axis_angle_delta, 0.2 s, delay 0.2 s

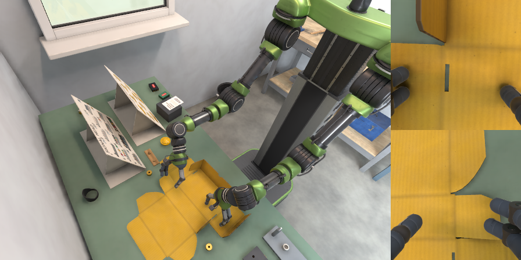R 766 -87 882, 48 16 -86, 15 -98 -10, 69, tips 0 -45 146, 12 44 146, -12 37 146. L 668 140 820, 23 3 -97, 4 -100 -3, 97, tips 0 57 145, 12 -57 147, -12 -57 146. Base. Camera 1017 339 1829, -42 -49 -76, -81 58 8

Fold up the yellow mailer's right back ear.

right position: 0.4 -2.3 -4.9; rotation: 0.95 0.27 -0.14 0.3; gripper: 7.2; thumb: 0.0 0.0 0.0; index: 0.0 0.0 0.0; middle: 0.0 0.5 0.1
left position: -0.3 0.1 -1.6; rotation: 0.72 0.70 -0.02 0.7; gripper: 9.9; thumb: 0.0 0.2 0.0; index: 0.0 0.0 0.0; middle: 0.0 0.0 0.1
base: 0.0 0.0 0.0
